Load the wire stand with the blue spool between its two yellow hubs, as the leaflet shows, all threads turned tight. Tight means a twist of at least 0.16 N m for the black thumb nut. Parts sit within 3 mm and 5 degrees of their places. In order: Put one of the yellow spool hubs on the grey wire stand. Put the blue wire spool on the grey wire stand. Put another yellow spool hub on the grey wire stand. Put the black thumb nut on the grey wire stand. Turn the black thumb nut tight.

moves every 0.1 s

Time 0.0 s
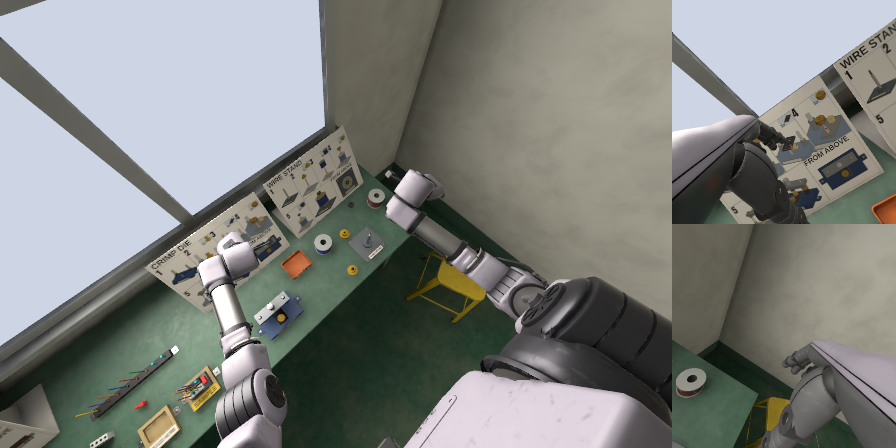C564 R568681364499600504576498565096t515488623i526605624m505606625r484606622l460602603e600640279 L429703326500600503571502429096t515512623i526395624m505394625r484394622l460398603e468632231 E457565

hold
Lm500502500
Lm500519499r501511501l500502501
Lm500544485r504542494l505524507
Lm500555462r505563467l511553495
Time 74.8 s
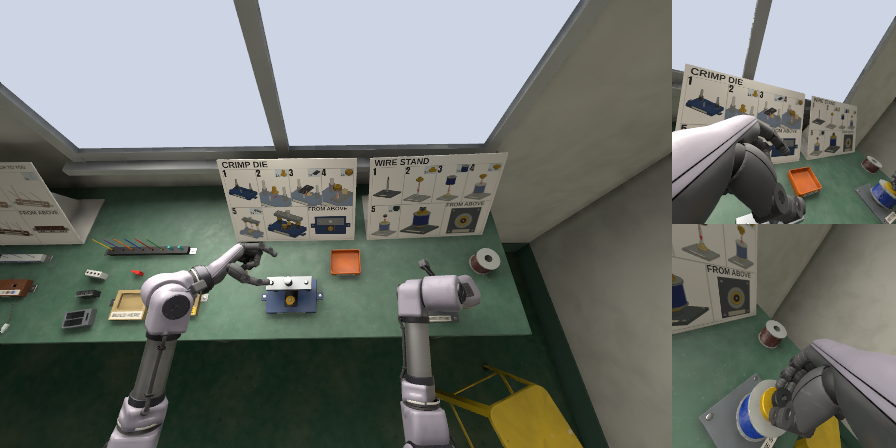C562 R583686298499600500595501531023t515527624i522564625m505565625r488542558l472540553e546651211 L461658307582557493491500400036t515489625i524419626m505456574r489460566l473462559e414645206 E500562

R502499502499557499500t501502500i500501500
R502499501499549499500t501500500m500501500
R501499501499510499500t501500500
R499500501499470500500t501500500i500501501m500501500
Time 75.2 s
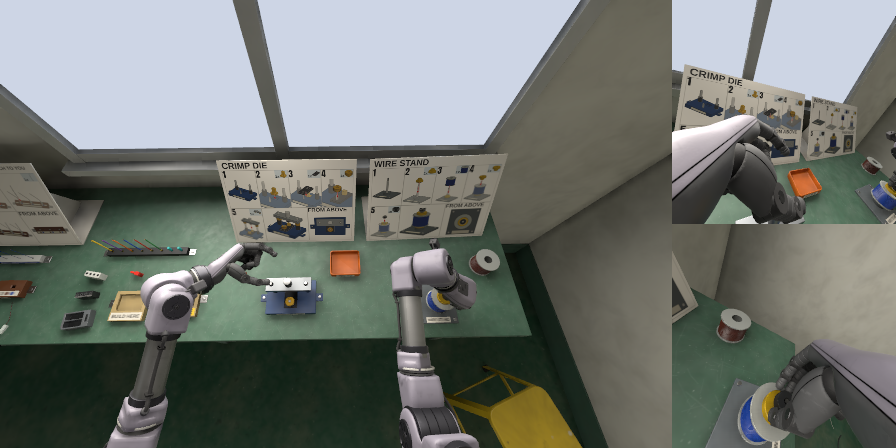C562 R584686299500600501599500483025t515526625i522565625m505567625r488542558l472540553e546649224 L461657308582557493491500400036t515489625i524419626m505456574r489460566l473462559e414645205 E500562

R497501498499448500500t500499500i500502500m500501500
R497500498500443499500t499497500i500504500m500503500
R498499499500444499500t499495500i501506500m500505500r500499503l500499502
R499500499500444500500r500499505l500499504
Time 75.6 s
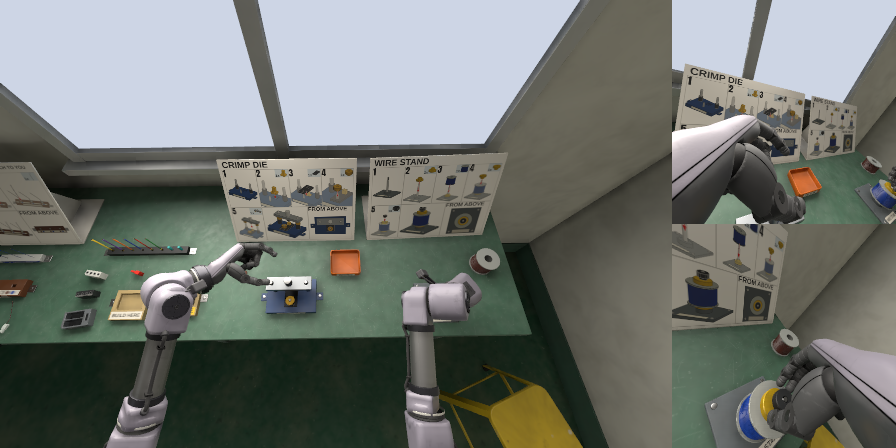C562 R583686298500600499580500560033t515522625i523570625m505570625r488542559l473539554e547651206 L461658307582557492491500400036t515489625i524419626m505456574r489460566l473462559e414645206 E500562

R499500498500443500500t500498500r500499505l500499504
R499499498501443500500r500499505l500499504
R499499498501444501500l500499503
R499500498500444501500
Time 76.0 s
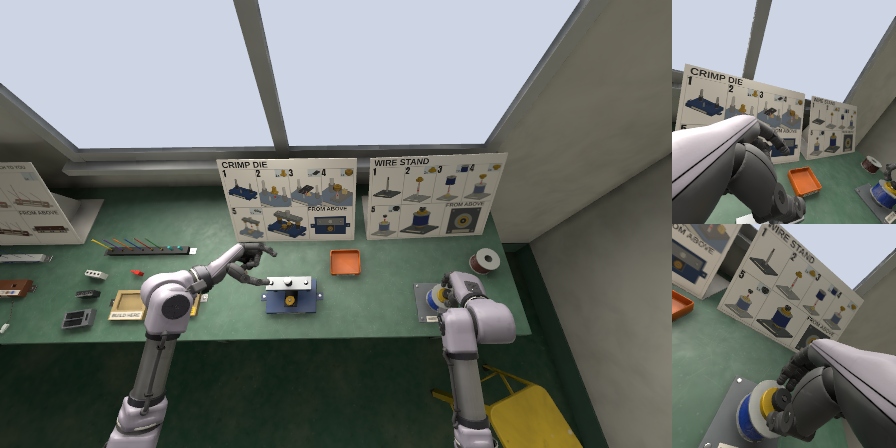C562 R582686297501600500509500600036t515521625i523572625m505572625r489540565l473538559e568650194 L461658307582557492491500400036t515489625i524419626m505456574r489460566l473462559e414645206 E500562

R500500498500444501500r500500501
R501499498500443501500l500500501
R502499498500443501500
R502500498499444501500t500503500i500498500m500499500
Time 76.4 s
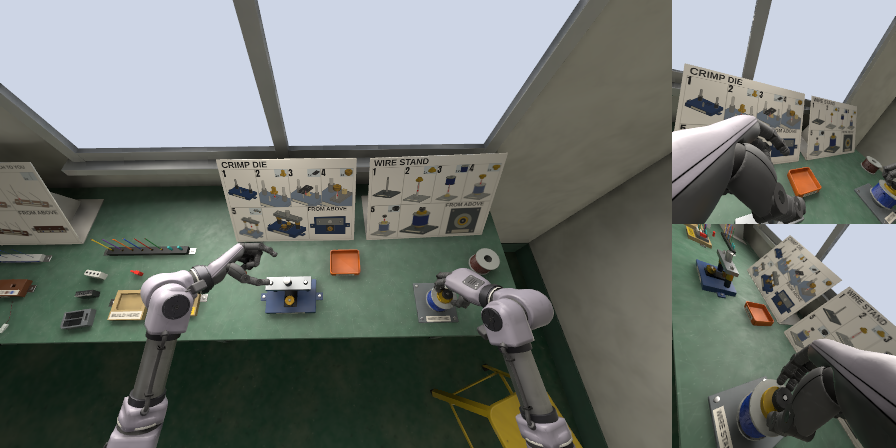C562 R583686296502600500432501574036t515521625i523572625m505572625r489540566l473538560e598642198 L461658307582557493491500400036t515489625i524419626m505456574r489460566l473462559e414645206 E500562

R501500499499444501500t500506500i500495500m500495500
R502499500499443502500t500506500
R502499500499444502500t500505500i500495500m500495500
R502499500500446501500t500503499i500499500m500499500
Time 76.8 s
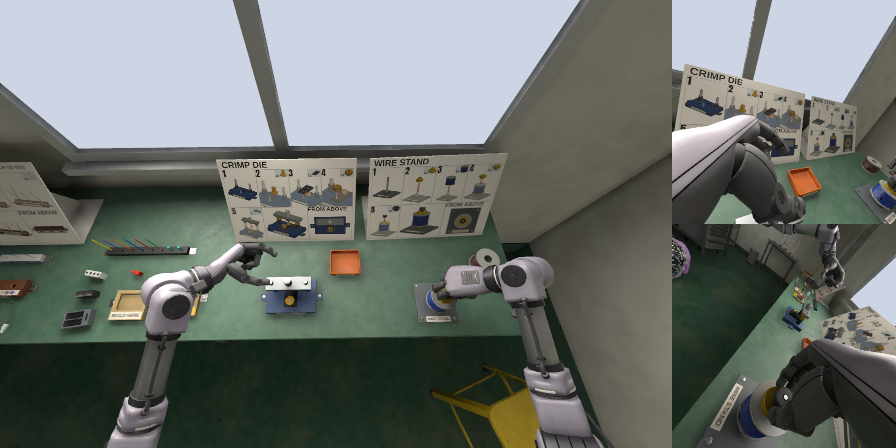C562 R583686296500600501400500501025t515527625i522566625m505568625r489540566l473538560e602640217 L461658307582557493491500400036t515489625i524419626m505456574r489460566l473462559e414645206 E500562

R501499500499465501500t501508498i500497499m500497499r500500499l500500498
R500499500499486501500t501512497i500495499m500495498r500500497
R500499500499497500500t500514496i500494498m500494497l500500497
Rm500493498r500500497
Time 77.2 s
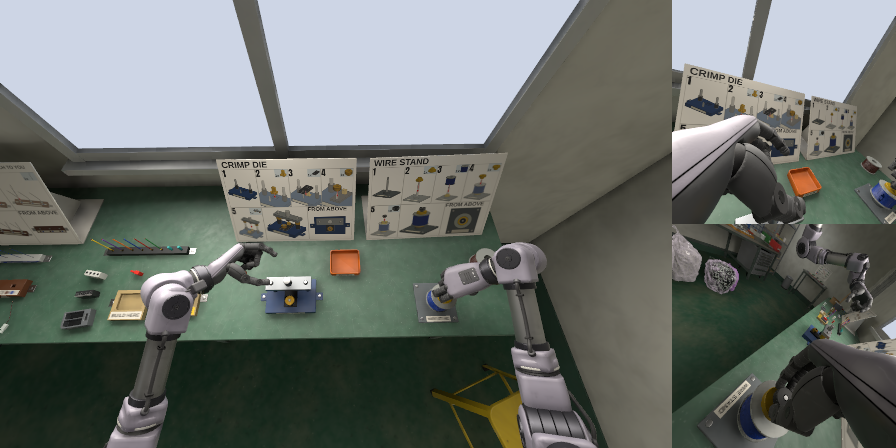C562 R584686296500600500402500480021t516530624i522564625m505566625r489540563l473538557e597641225 L461658307582557493491500400036t515489625i524419626m505456574r489460566l473462559e414645206 E500562

Rr500500497l500500498
R500500500i500496499l500500498
R499501500500504500500r500500497l500500498
R499501500500523500500t500512497r500501497l500500498
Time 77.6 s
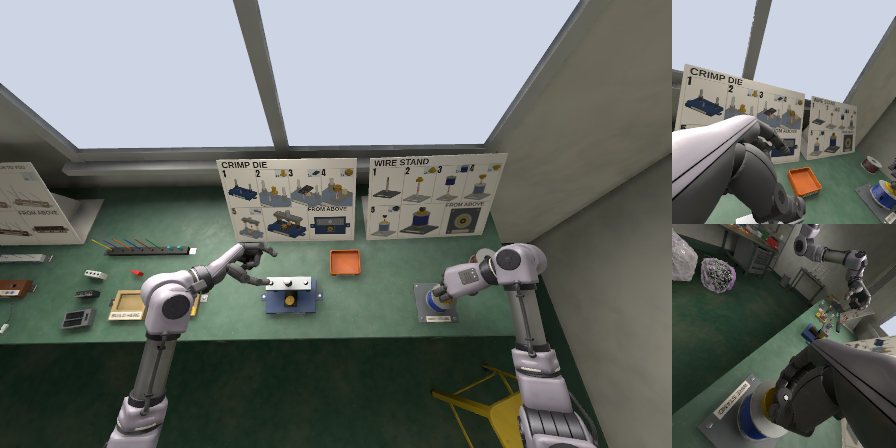C562 R584686296500600500402500482021t516529624i522563624m505566625r489540560l473538555e597641225 L461658307582557493491500400036t515489625i524419626m505456574r489460566l473462559e414645206 E500562

R498501500500544500500t500511497m500494498l500501498
R498500501500554500500i500497499m500495498r500501498l500501498
R498500501500557500500t500510497r500501498l500501498
R498501502501557500500t500510498i500498500l500501498
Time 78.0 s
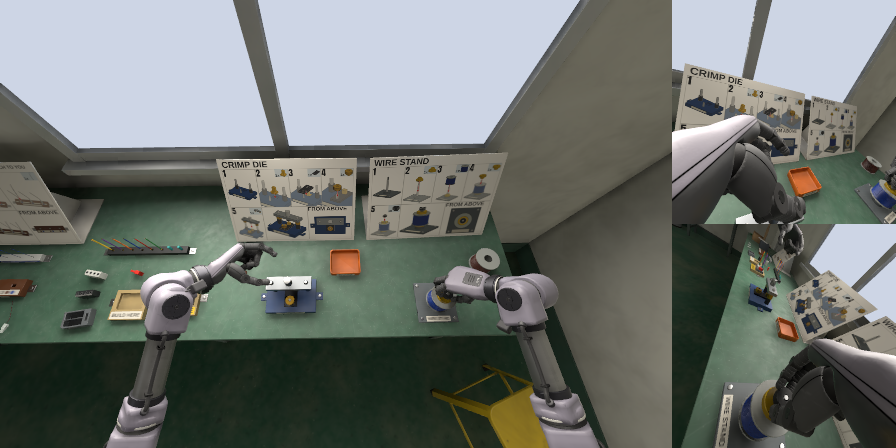C562 R583686296500600499420501560021t515530624i522564624m505566625r488542557l473539552e604639206 L461658307582557492491500400036t515489625i524419626m505456574r489460566l473462559e414645206 E500562

R498500503501556500500i500497500r500501499
R499500503501556499500t501511497l500501499
R500500503501557499500
R500500503501558499500t500509497i500499499m500496499
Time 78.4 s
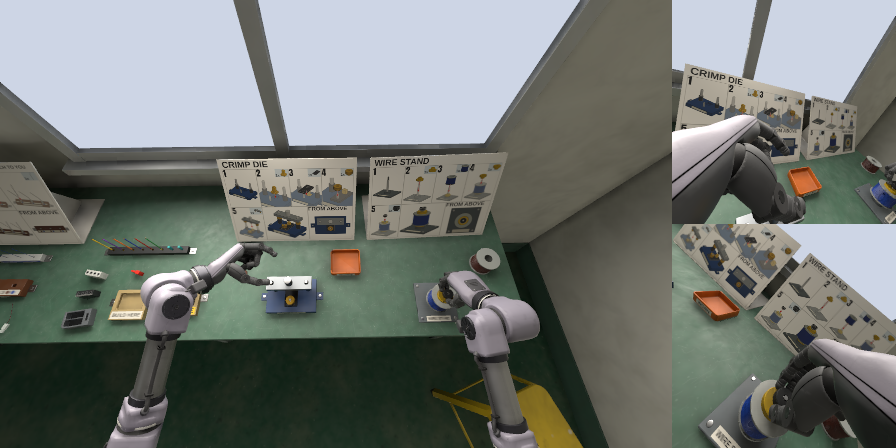C562 R582686297499600500491500600021t516529624i522563625m505566625r488543556l472540551e585647194 L461658307582557492491500400036t515489625i524419626m505456574r489460566l473462559e414645206 E500562

R501500503500557499500t500507498m500497499
R501500503500556498500t500506499r500500501
R502500503499556498500t500509498m500496499l500500501
R502500503499556498500t500513497i500497500m500495499
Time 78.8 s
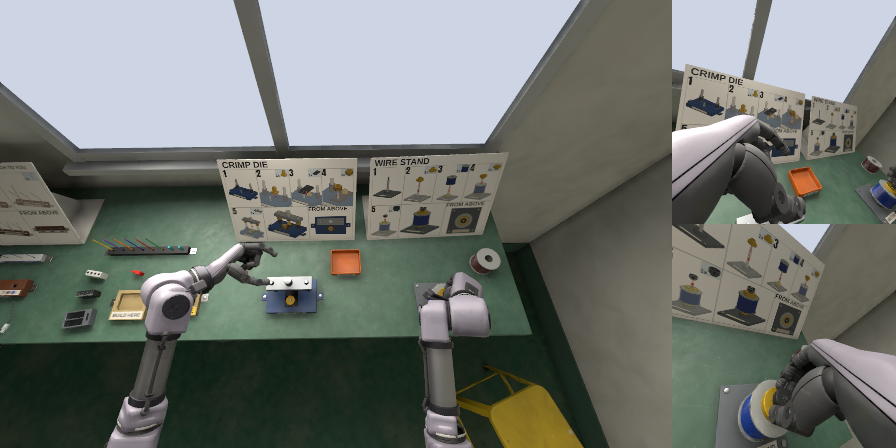C562 R583687298498600500568501574022t515528624i522564624m505566625r488543557l472540551e555651199 L461658307582557493491500400036t515489625i524419626m505456574r489460566l473462559e415645206 E500562

R503500502499556498500t501514496r500500499
R503500501499556499500t501513497l500500499
R503500501499556499500t501509498i500499500m500497499l500500499
R503500500498557499500t500503500m500499500r500500501
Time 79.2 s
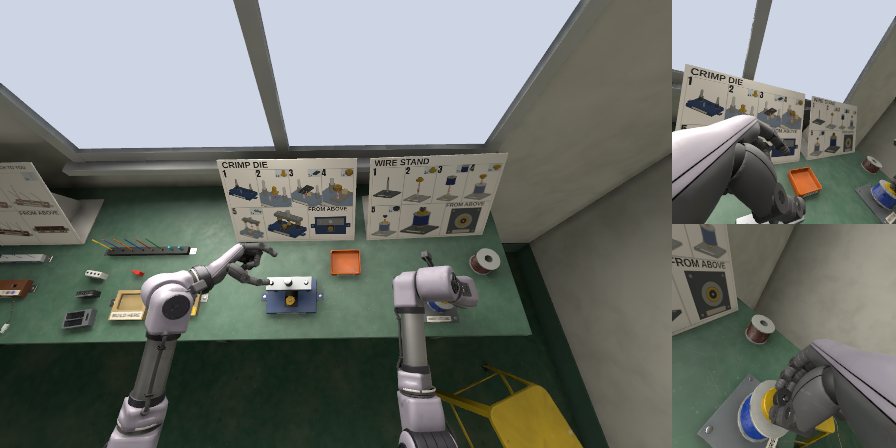C562 R583687298499600501600501500021t515529624i522563625m505566625r488543556l472540551e545650215 L461658307582557493491500400036t515489625i524419626m505456574r489460566l473462559e414645206 E500562

R503500500498549499500t500499500i500501500m500501500l500500501
R501500500498510499500
R499500499499468500500i500502500m500501500
R497501497499448500500t501500500i500502500m500501500
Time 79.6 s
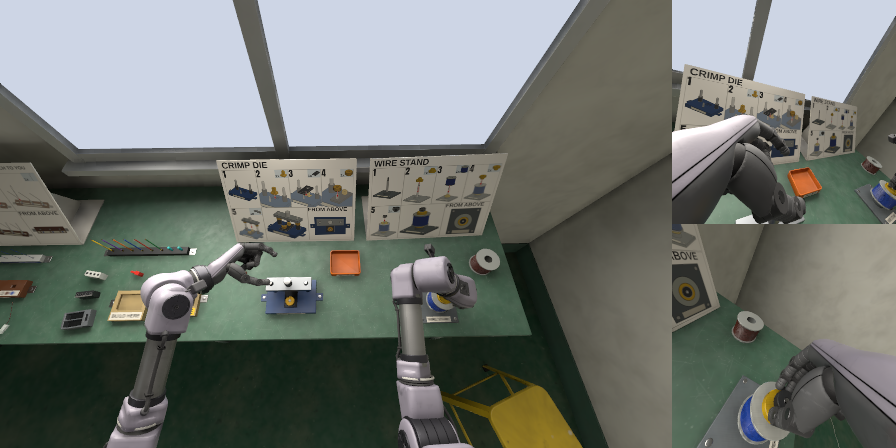C562 R583686299499600501600500503024t516526625i522564625m505567625r488543557l472540552e545650220 L461658307582557493491500400036t515489625i524419626m505456574r489460566l473462559e414645206 E500562

R498501498499444500500t500497500i500504500m500503500
R499500499500444500500t499494500i501506500m500505500r500499502l500499502
R499500498500444500500m500504500r500499505l500499504
R498500497500443500500t499497500i500504501m500502500r500498506l501498505
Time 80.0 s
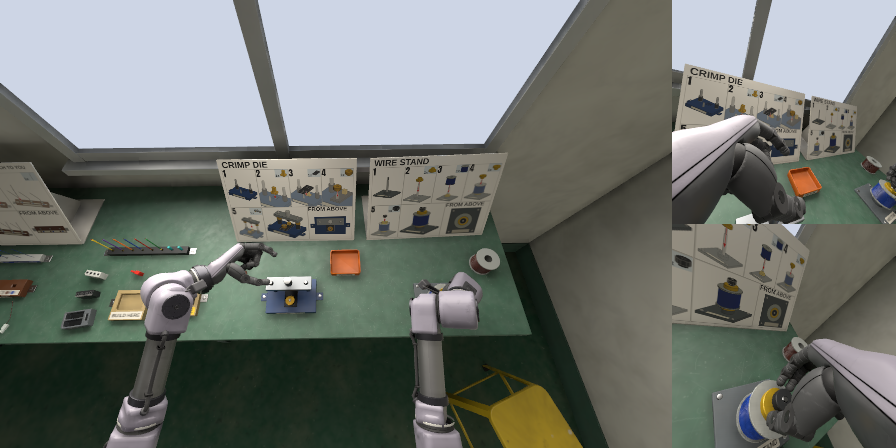C562 R583687298500600499566501575035t515521625i523570625m505572625r488542560l473539555e551651202 L461658307582557492491500400036t515489625i524419626m505456574r489460566l473462559e414645206 E500562

R499500498501444500500r500498506l500499504
R500499498501443500500t500501500i500501500r500499504l500499503
R500500498500443500500l500500502
R499500498500443501500r500500501
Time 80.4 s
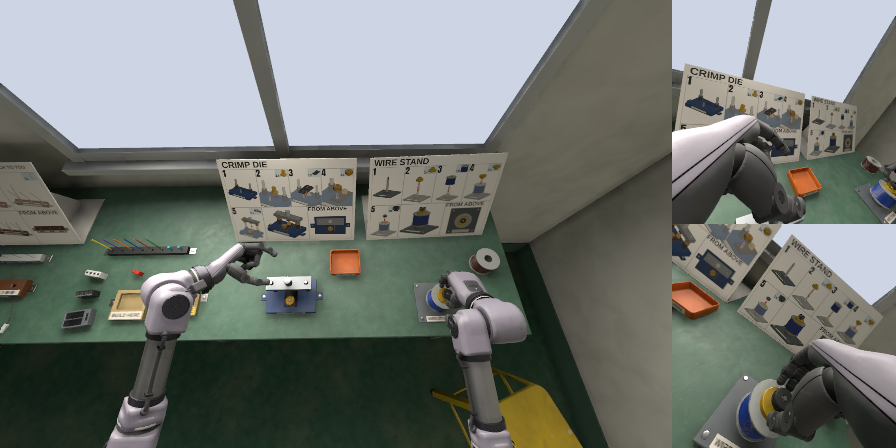C562 R582687297501600500488500599035t515522625i523571625m505572625r489540565l473538559e576649194 L461658307582557492491500400036t515489625i524419626m505456574r489460566l473462559e414645206 E500562

R500500498500443501500r500500501l500500501
R501500497499444501500
R502500497499443501500t500503500i500499500m500498500
R502499499499444502500t500506500i500496500m500495500
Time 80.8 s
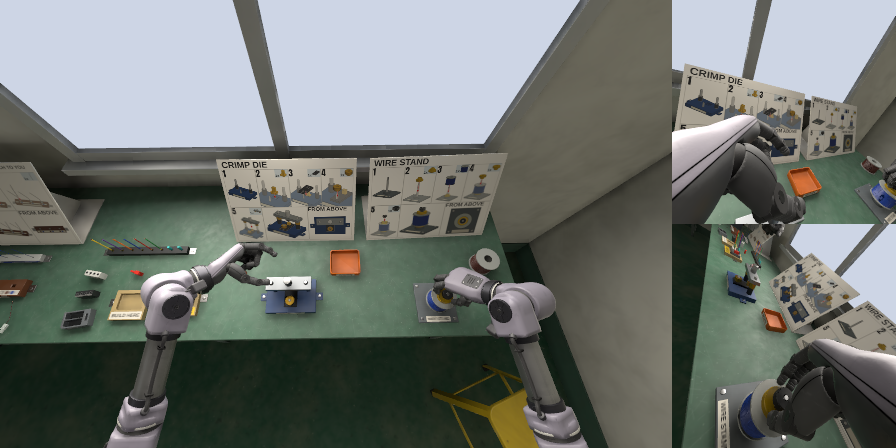C562 R583687296502600500419501558033t515523625i523571625m505571625r489540566l473538559e601641202 L461658307582557493491500400036t515489625i524419626m505456574r489460566l473462559e414645206 E500562

R502499499499442502500t500506500m500495500
R502499500500443501500i500496500m500495500
R502499500500451501500i500501500m500499499
R500499500499490501500t500507498i500498500m500497499r500500499l500500499
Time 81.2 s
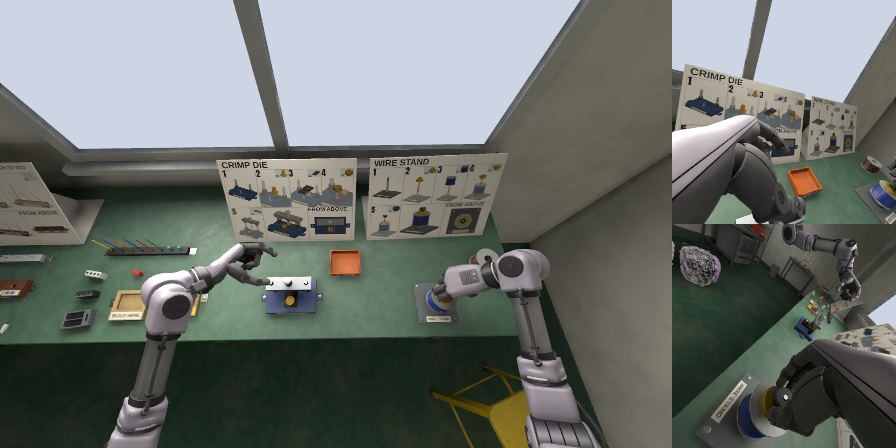C562 R583686296500600501400500491026t515527625i522568625m505567625r489540566l473538559e599641221 L461658307582557493491500400036t515489625i524419626m505456574r489460566l473462559e414645205 E500562

R499500500499531500500t501513496i500496499m500495498r500500497l500500497
R499501498499551500500t501515495i500494498m500494498
R497500499500556501500t502513496i500495499r500500497
R497500500500556501500t503513497i500495499m500492498r500500497l500500498
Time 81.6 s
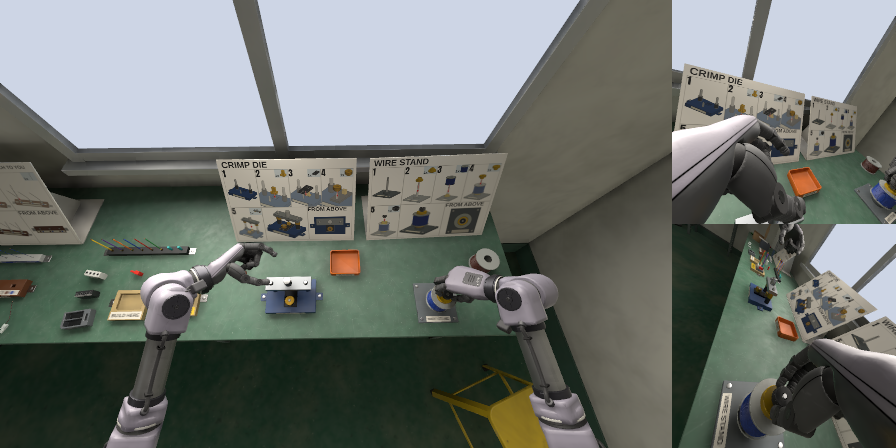C562 R583687296500600499420501560022t514529624i522566625m505566625r489540562l473538556e604639206 L461658307582557492491500400036t515489625i524419626m505456574r489460566l473462559e414645206 E500562

R497500501501557500500m500493498l500500498
R497500501501556500500r500500497l500500498
R497500502501556500500r500501497l500501498
R498500503500556499500t502513496i500497499m500495498l500501498
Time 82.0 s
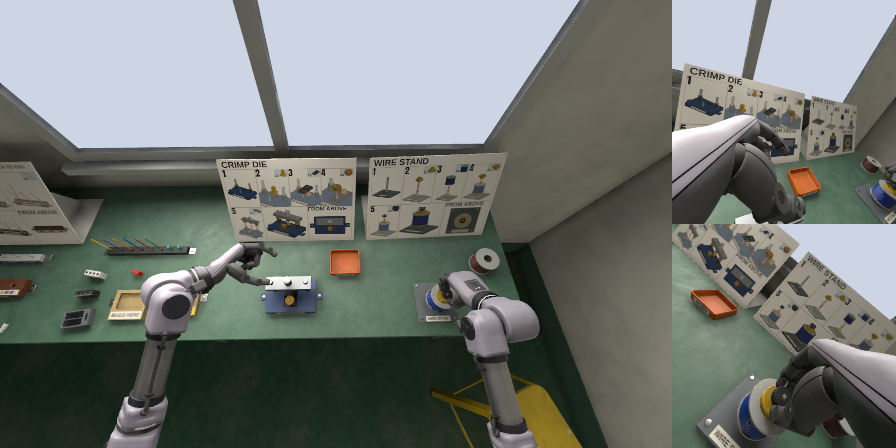C562 R583687297499600500490500600022t515529624i522565625m505565625r488541559l473538554e585647193 L461658307582557492491500400036t515489625i524419626m505456574r489460566l473462559e414645206 E500562

R498500503500556499500t502511497r500501497l500501498
R499500503500557499500i500498500m500496499r500501498l500501498
R500500503500557499500t502511498
R500499504499556499500t502512497r500501499l500501499
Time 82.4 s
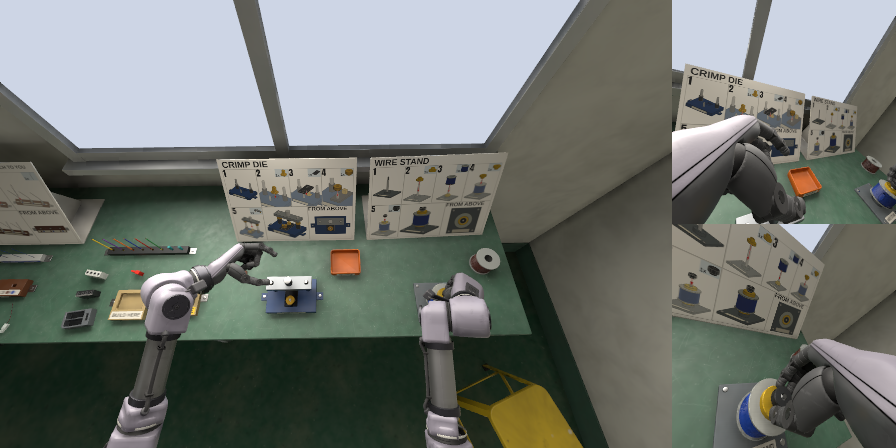C562 R583687297498600500568501573022t515528625i522565625m505565625r488542556l472539552e555651198 L461658307582557493491500400036t515489625i524419626m505456574r489460566l473462559e414645206 E500562

R500500504499556499500t502511497r500501499l500501499
R501500503499556498500t502510498i500499500m500497499
R502499503499556499500t502507498m500498499
R502499503499557499500t501502500i500500499m500499500
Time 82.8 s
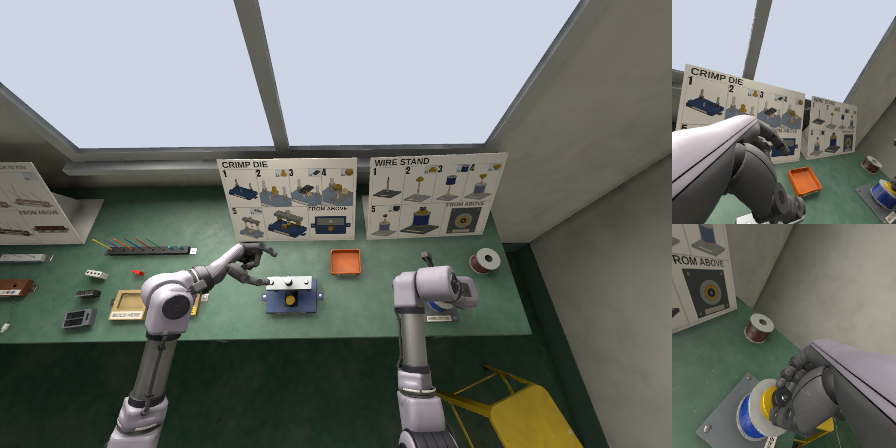C562 R583687298499600501600501500023t514527624i522565625m505565625r488543556l472540551e545650215 L461658307582557493491500400036t515489625i524419626m505456574r489460566l473462559e414645206 E500562

R503499502499549499500t501500500i500501500m500501500l500499501
R501499502499511499500t501500500
R499500501498468500500i500502501m500501500
R497501497498448500500t500499500m500501500
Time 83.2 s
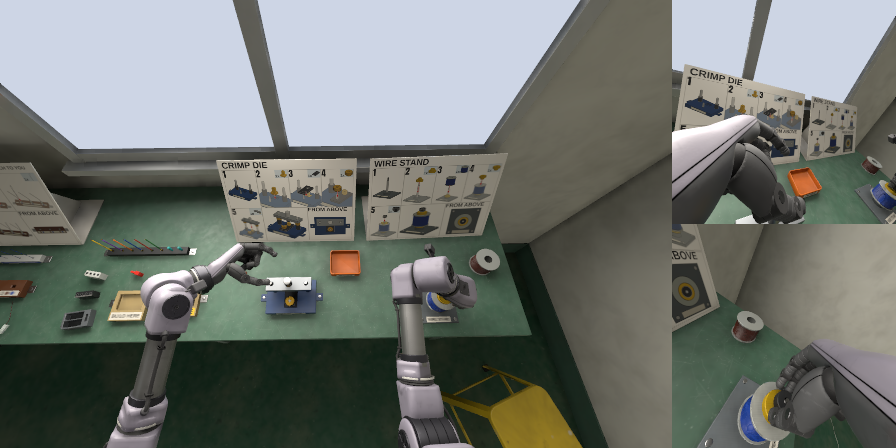C562 R584687298500600500600500502026t515526625i522567625m505567625r488543556l472539552e545650220 L461658307582557493491500400036t515489625i524419626m505456574r489460566l473462559e414645206 E500562

R497500498499444500500t499497500i500503500m500503500
R498500499500443500500t499494500i500505500m500505500r500498503l500499502
R499500498501443500500t500496500r500499505l500499504
R499500498501444500500r500499506l500499505
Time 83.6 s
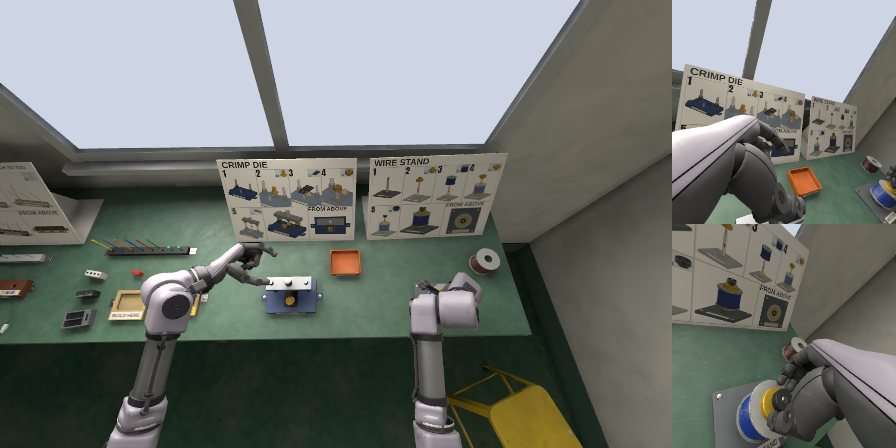C562 R583687298500600500565500576035t515521625i523572625m505571625r488541559l473538554e550651202 L461658307582557492491500400036t515489625i524419626m505456574r489460566l473462559e414645206 E500562

R499500498500443500500r500499506l500499505
R499500498500444500500r500499505l500499504
R499499498500442501500r500499504
R500500498500443501500
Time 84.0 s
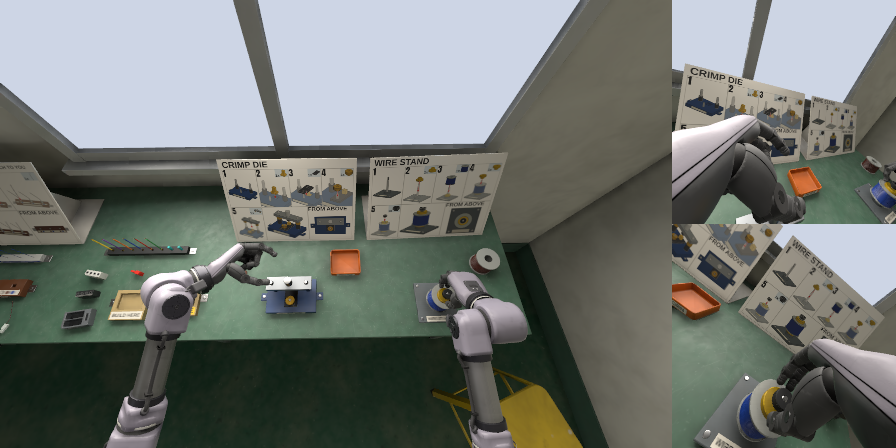C562 R582687297501600500487500599036t515521625i523572626m505572625r489540565l473537559e576649194 L461658307582557492491500400036t515489625i524419626m505456574r489460566l473462559e414645206 E500562

R501499498500444501500
R501500497500444501500
R501500498499443501500t500503500i500498500m500499500
R502499499499443501500t500506500i499494500m500495500
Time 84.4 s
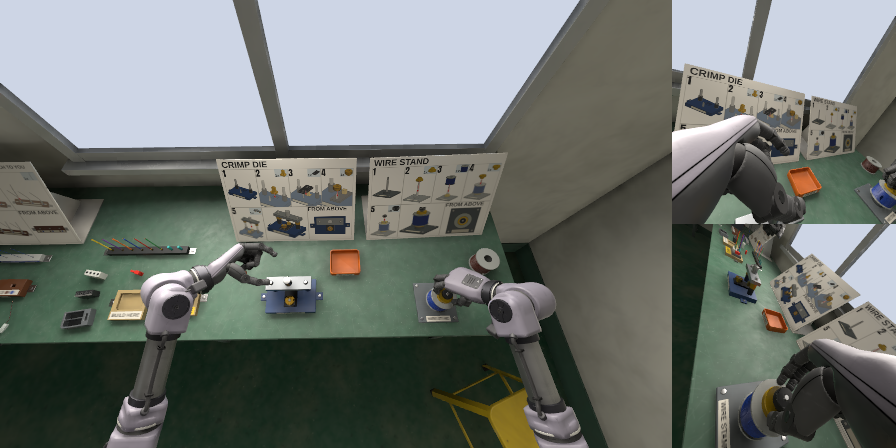C562 R583687296502600500419501559034t515522625i523571626m505571625r489540566l473537559e601641202 L461658307582557493491500400036t515489625i524419626m505456574r489460566l473462559e414645206 E500562

R502499500499443502500t500506500
R502499500499442502500t500505500i500495500m500495500
R502499500499446501500t500503499m500499499
R501499500499465501500t501508498i500497499m500497499r500500499l500500499
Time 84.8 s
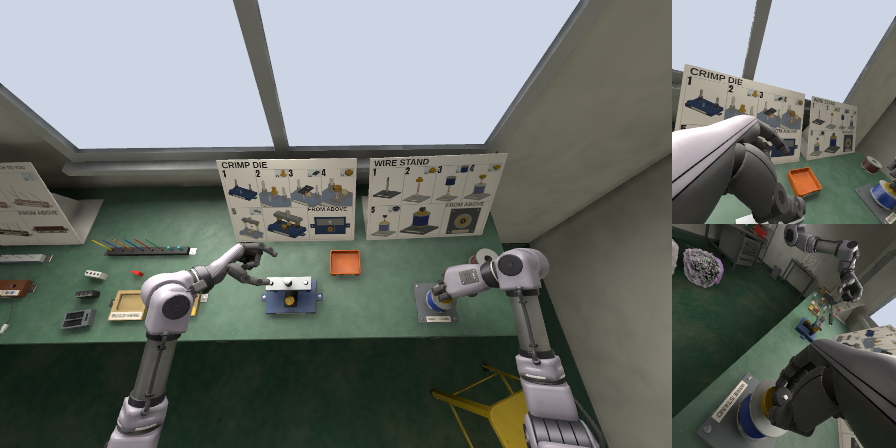C562 R583687296500600501401500485024t515527625i522566626m505567625r489540566l473537559e599641222 L461658307582557493491500400036t515489625i524419626m505456574r489460566l473462559e414645205 E500562

Rt501512496i500494498m500495498r500500497l500500497
R500499499499497500500t500514496m500494498
Rt500511498m500495499r500500497
Rt500509498i500497499m500496499r500500497l500500498
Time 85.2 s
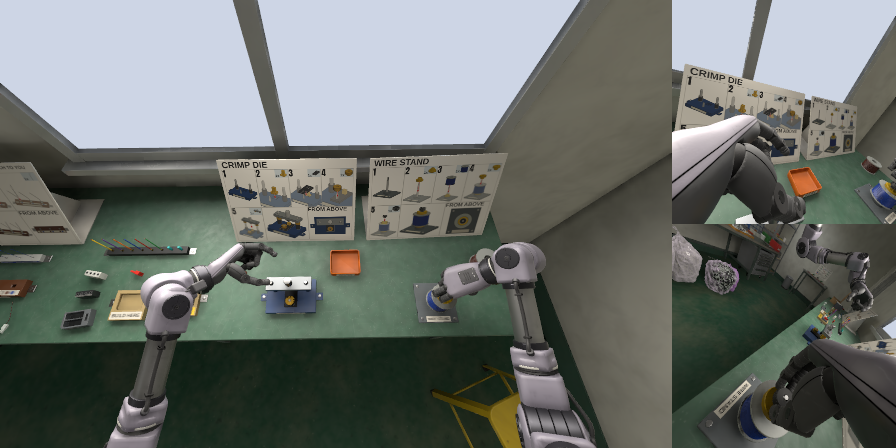C562 R584687296500600500402500480021t515529624i522564625m505566625r489540562l473537556e597641225 L461658307582557493491500400036t515489625i524419626m505456574r489460566l473462559e414645206 E500562

R500499500500504500500t500511497i500496499m500495498l500500498
R499500500500523500500t500508498i500498500m500497499r500500497l500500498
R498500500500544500500t500506498r500501497l500501498
R498500500501554500500i500499499m500498499l500501498
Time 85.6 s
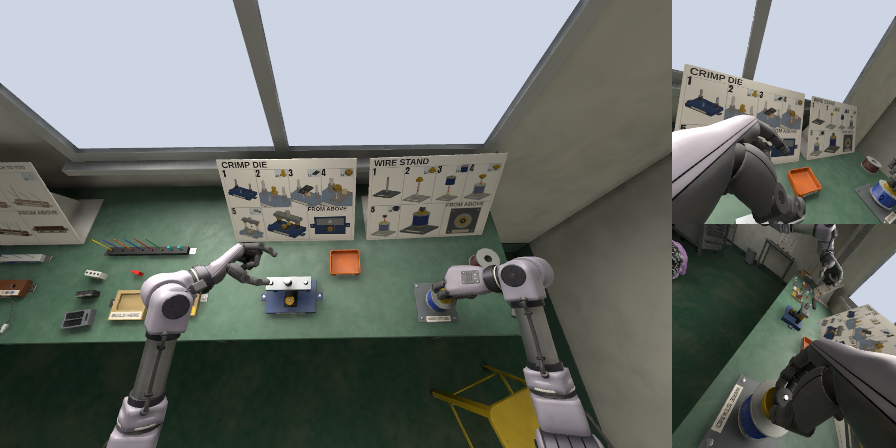C562 R583687296500600499403501523022t515529624i522564625m505567625r488541559l473538554e602640217 L461658307582557492491500400036t515489625i524419626m505456574r489460566l473462559e414645206 E500562

R498500501501556500500i500498499m500497499r500501498
R498500502501555500500m500496499r500501498l500501499
R498500502501556500500t501511497i500496499m500494498r500501499l500501499
R499500503501557500500t502516495i499493498m500492497r500501499
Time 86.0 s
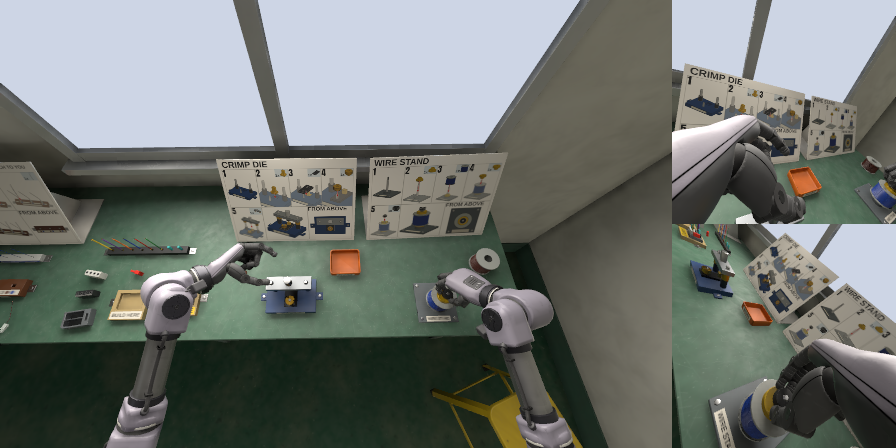C562 R582687296499600499452501587022t515529624i522564625m505566625r488542557l472539552e598642198 L461658307582557492491500400036t515489625i524419626m505456574r489460566l473462559e414645206 E500562

R500499503501556499500l500501499
R500499503501556499500
R501499503500556498500t501516496l500501499
R501499503499556498500
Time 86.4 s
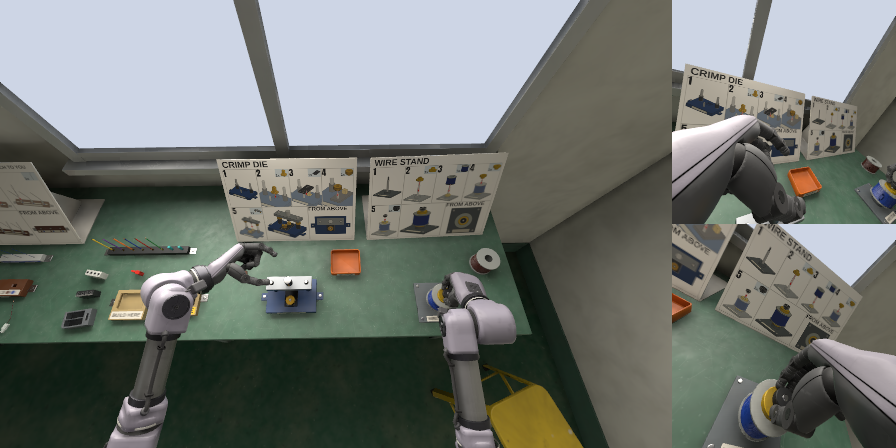C562 R582687297498600500531501595021t515529624i522564624m505566624r488542556l472540551e569650194 L461658307582557493491500400036t515489625i524419626m505456574r489460566l473462559e414645206 E500562

R502499503499557498500
R502499503500557498500
R503499502499557498500t501513496i500496499m500494498
R503499502499556499500t501512497i500497500m500495499
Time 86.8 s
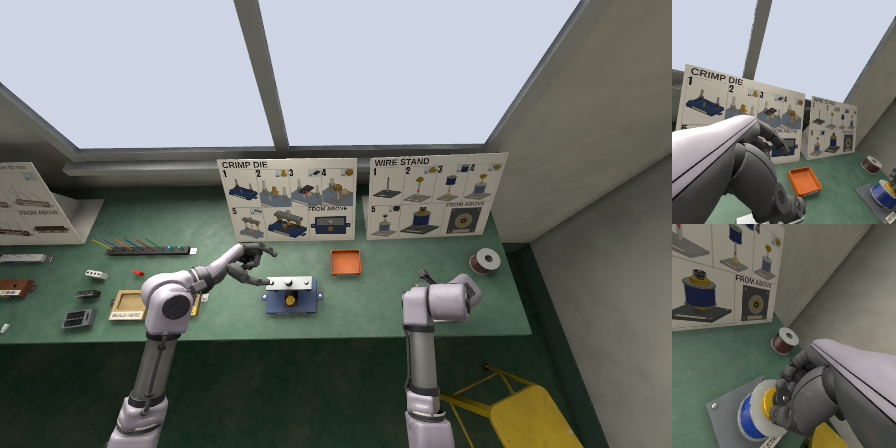C562 R583687298499600500591501541021t515529624i522563624m505566624r488542556l472540551e547651206 L461658307582557493491500400036t515489625i524419626m505456574r489460566l473462559e414645206 E500562

R503499501499557499500t501509498i500498500m500496499
R503499500499558499500t500503500i500499500m500499500
R503499500498549499500t500501500i500500499m500500499
R501499500498510499500t501500500i500501500m500501500
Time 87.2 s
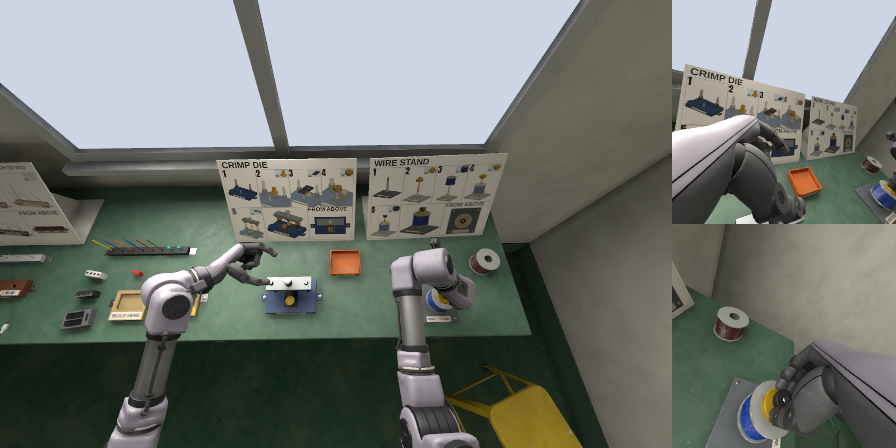C562 R584686299500600501596501471023t514527625i522563624m505567625r488542556l472540551e546649225 L461658307582557493491500400036t515489625i524419626m505456574r489460566l473462559e414645206 E500562

R499500500499469499500i500502500m500501500
R497501497499448500500t501500499i500502500m500501500
R498500497499443500500t499498499i500504500m500503500
R499500499500443499500t499494499i500505500m500505500r500499503l500499502
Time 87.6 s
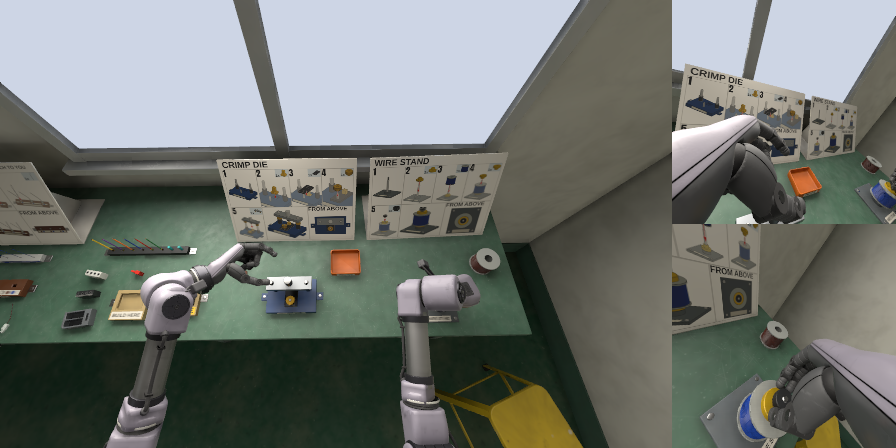C562 R583687298499600500591501542028t515525624i522567625m505569625r488542556l472540551e546651211 L461658307582557492491500400036t515489625i524419626m505456574r489460566l473462559e414645206 E500562

R499500499500443499500t499494500i500505501r500499505l500499504
R499500498500443500500t500495500r500499505l500499504
R499499498500443500500t500499500i500502500r500499505l500499505
R499499497501443500500r500499505l500499504
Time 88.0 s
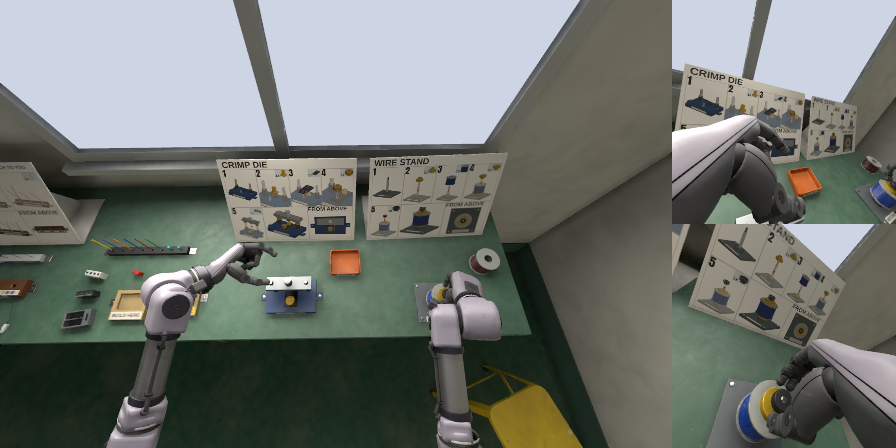C562 R583687298500600499540501592036t515520624i523571625m505572625r489541562l473539555e561651197 L461658307582557492491500400036t515489625i524419626m505456574r489460566l473462559e414645206 E500562

R499500497501443501500t500501500i500501500l500499504
R500500497500443501500l500499502
R501500498499443501500
R502500498499444501500
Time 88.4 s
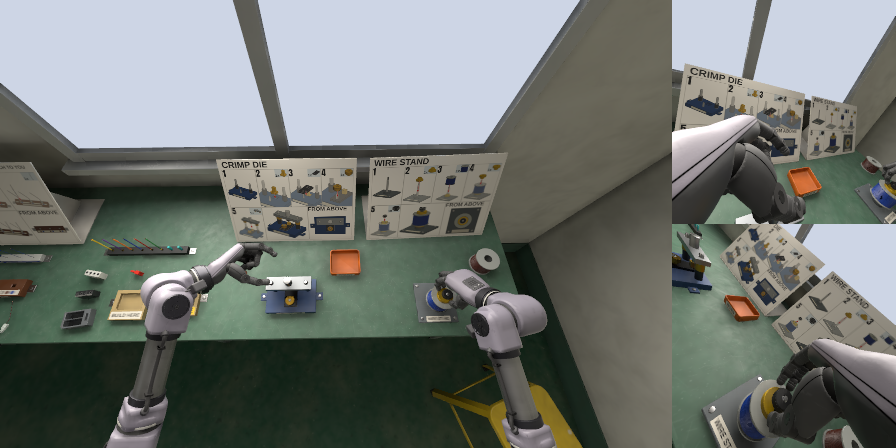C562 R582687297501600499449501586036t515521624i523572625m505572625r489540566l473538559e592645195 L461658307582557493491500400036t515489625i524419626m505456574r489460566l473462559e414645206 E500562

R502500498500444501500t500501500i500499500m500499500
R502500498500443501500t500504500i500495500m500496500
R502499499499443501500
R502499500499443501500t500504500i500495500m500496500
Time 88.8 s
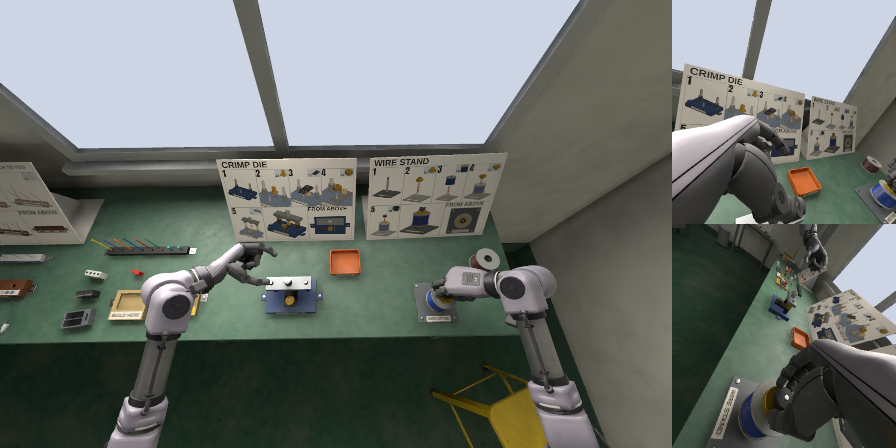C562 R583687296501600500402501521029t515525624i522567625m505569625r489540566l473538559e603640211 L461658307582557493491500400036t515489625i524419626m505456574r489460566l473462559e414645206 E500562

R502499501499447501500t500503500m500496500
R501499501499465501500t500503500
R500499500499486501500t500503500m500501500
Rt501506499i500496499m500498499
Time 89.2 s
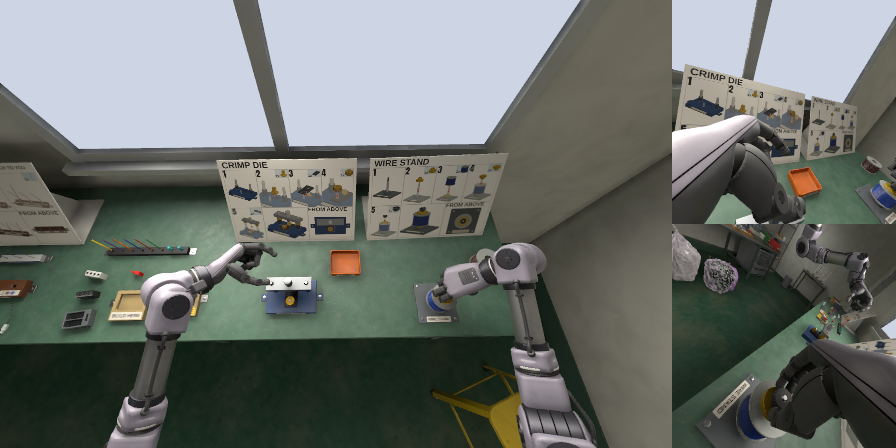C562 R583686296500600500402500480025t515527624i522565625m505567625r489540566l473538559e597641225 L461658307582557493491500400036t515489625i524419626m505456574r489460566l473462559e414645206 E500562

Rt502517495i499491497m500492497r500500497l500500498
Rt503527490i499486495m500487495
R500501500500503500500t503527490m500487495r500500497l500500497
R499501500500521499500t503528490i499486496m500486495r500500497
